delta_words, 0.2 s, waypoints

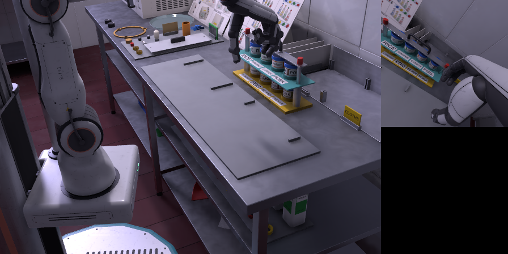R 157 484 1180, 0 100 0, 92 0 40, 80, tips 21 16 177, 34 117 178, 9 117 178, -14 57 94, -31 55 85. Camera 722, -3 53 85, 100 5 0

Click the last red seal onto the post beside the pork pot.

done
